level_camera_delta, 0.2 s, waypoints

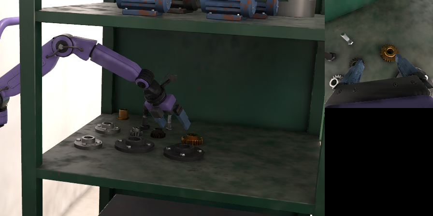R 62 469 1759, 48 76 44, 78 -14 -61, 91. Camera 1514, 1 23 97, 100 -5 0

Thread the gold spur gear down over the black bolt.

R543503503505513509500
